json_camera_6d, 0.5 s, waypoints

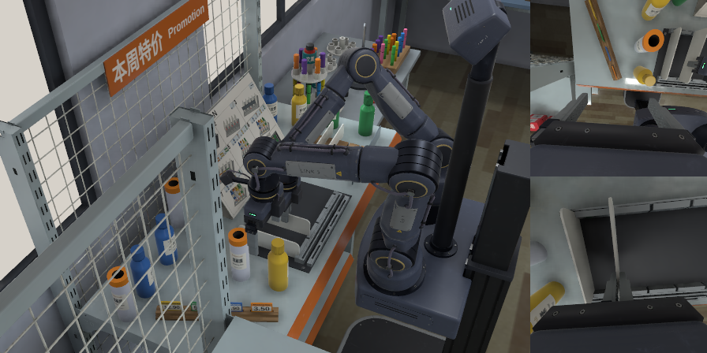R 60 118 1747, 2 77 63, 43 -58 69, 3. L 0 131 1395, 2 77 64, 43 -58 69, 110. Base. Camera 1278, -2 -77 -64
{"right": {"position": [0.060, 0.118, 1.747], "rotation": [-0.900, -0.260, 0.349, 0.435, -0.580, 0.689], "gripper": 0.003}, "left": {"position": [0.000, 0.131, 1.395], "rotation": [-0.901, -0.259, 0.347, 0.432, -0.581, 0.690], "gripper": 0.110}, "base": [0.000, 0.000, 0.000]}

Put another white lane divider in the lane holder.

{"right": {"position": [0.059, 0.129, 1.753], "rotation": [-0.900, -0.260, 0.349, 0.435, -0.580, 0.689], "gripper": 0.000}, "left": {"position": [0.000, 0.132, 1.395], "rotation": [-0.901, -0.260, 0.346, 0.432, -0.580, 0.691], "gripper": 0.110}, "base": [0.000, 0.000, 0.000]}
